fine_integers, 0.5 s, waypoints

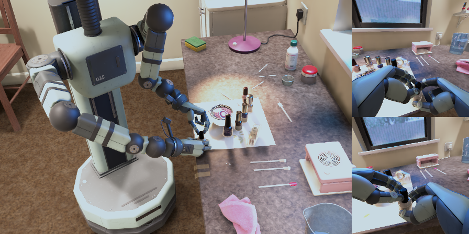R 503 158 27, -46 71 -53, 84 54 -1, 23, tips 13 20 104, 20 56 105, 5 56 105, -9 37 47. L 491 163 63, 68 -28 -67, -39 -92 -1, 6, tips 14 -31 103, 21 -51 105, 5 -48 104, -9 -37 47. Camera 1313 -381 955, -67 37 -64, 53 84 -8
50292,15821,2668,-10485,-19173,-5693,2309,1251,2042,10418,1961,5629,10536,486,5593,10474,-854,3651,4706,49118,16314,6251,26850,-5478,11855,602,1412,-3089,10342,2096,-5063,10509,537,-4838,10380,-861,-3651,4686

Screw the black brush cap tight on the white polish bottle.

50151,15950,2563,-10447,-19196,-5643,881,1464,4434,9618,1795,4355,10121,512,4595,10083,-853,3660,4709,49193,16223,6055,24598,-9494,10807,0,1815,-6352,8503,1708,-3261,9709,401,-3284,9651,-859,-3655,4676
